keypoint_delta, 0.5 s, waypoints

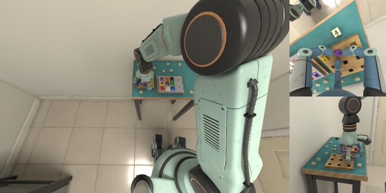R 0 609 360, 0 100 -1, -49 1 87, 26, tips 0 -21 132, 18 10 132, -18 11 132. Base. Camera 1429, 0 91 41, 100 0 0

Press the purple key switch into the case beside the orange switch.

R500506500487500522512499478t500504500i493496500m507496500 B500500500
